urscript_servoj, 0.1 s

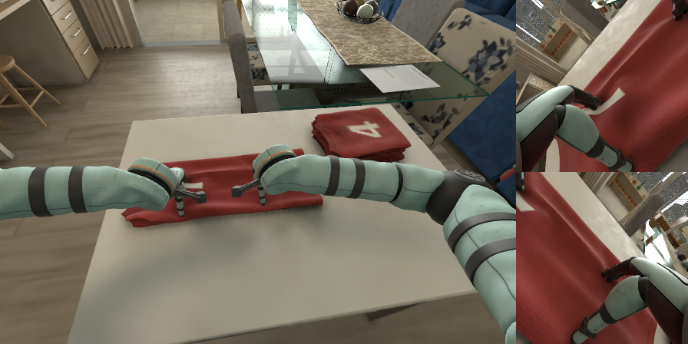R joints 69 43 -64 108 62 -98 107, 542 -79 15, 1 0 -100, 100 2 0, 81, tips 13 -10 103, 18 88 105, 3 90 105. L joints 84 53 -85 113 63 -86 117, 533 115 18, 0 0 -100, -100 -2 0, 81, tips 13 11 103, 18 -88 105, 3 -90 105. Torso joints 175. Base. Head -8 38. Camera 190 -12 505, 63 -11 -77, -14 -99 3
servoj([1.2063, 0.7442, -1.1251, 1.8806, 1.0786, -1.7098, 1.8688]) # right
rq_move(0) # right
set_thumb([0.013, -0.010, 0.103]) # right
set_index([0.018, 0.088, 0.105]) # right
set_middle([0.003, 0.090, 0.105]) # right
servoj([1.4625, 0.9258, -1.4768, 1.9734, 1.1061, -1.4956, 2.0448]) # left
rq_move(0) # left
set_thumb([0.013, 0.011, 0.103]) # left
set_index([0.018, -0.088, 0.105]) # left
set_middle([0.003, -0.090, 0.105]) # left
set_torso([0.175])
set_base([0.000, 0.000, 0.0000])
set_head([-0.1392, 0.6649])

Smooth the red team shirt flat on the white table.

servoj([1.2048, 0.7447, -1.1255, 1.8796, 1.0771, -1.7070, 1.8671]) # right
set_index([0.018, 0.089, 0.104]) # right
set_middle([0.004, 0.090, 0.105]) # right
servoj([1.4603, 0.9248, -1.4774, 1.9694, 1.1064, -1.4913, 2.0410]) # left
set_thumb([0.013, 0.010, 0.103]) # left
set_index([0.018, -0.092, 0.103]) # left
set_base([0.000, 0.000, 0.0003])
